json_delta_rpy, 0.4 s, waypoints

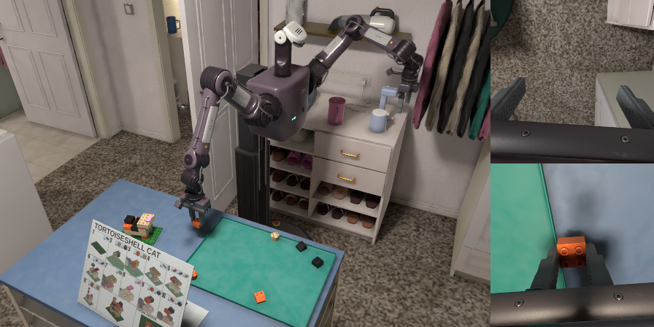R 16 -586 929, 0 0 -100, -100 -9 0, 30. L 491 322 1168, 0 0 -100, 0 100 0, 110. Base. Camera 883 -1459 2036, -48 67 -57, 82 57 -3

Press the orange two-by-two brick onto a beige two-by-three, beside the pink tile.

{"right": {"position": {"x": -126.8, "y": -88.9, "z": 41.6}, "rotation": {"roll": -0.2, "pitch": 0.2, "yaw": 13.0}, "grip": 0.00}, "left": {"position": {"x": 0.2, "y": 0.1, "z": 0.0}}, "base": {"forward": -0.1, "left": 0.0, "turn_left": 0.0}}
